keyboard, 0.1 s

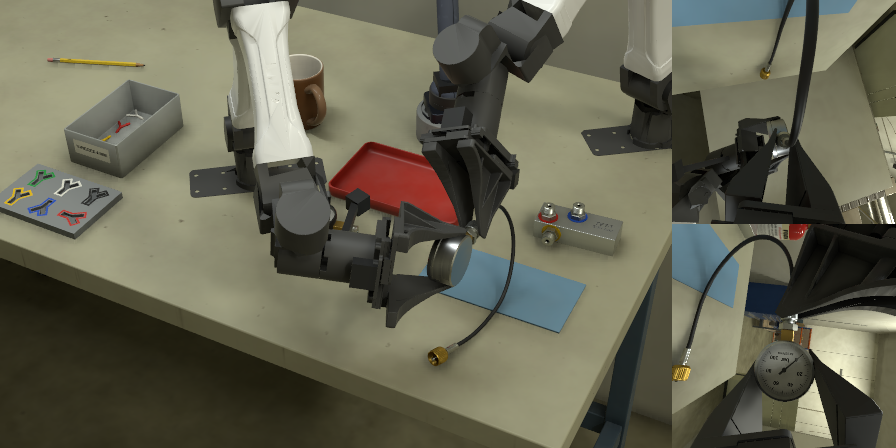R 108 829 983, 99 13 -9, 15 -95 28, 62. L 141 832 1036, -23 46 -86, 82 -39 -43, 19. Camera 969, -2 62 78, 100 3 0

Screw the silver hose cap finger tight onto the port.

R> x5 L> k5 q1 l9 x5
